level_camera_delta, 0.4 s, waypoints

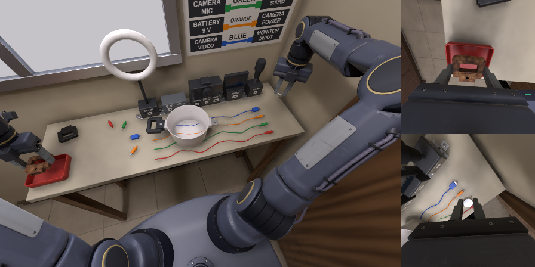R 315 456 504, 0 100 0, 93 0 -38, 23. L -559 536 238, 4 99 -14, 96 0 26, 71. Camera 1409, 0 83 55, 100 0 0

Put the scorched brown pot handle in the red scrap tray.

R500500500500500500477 L500543499500500500490
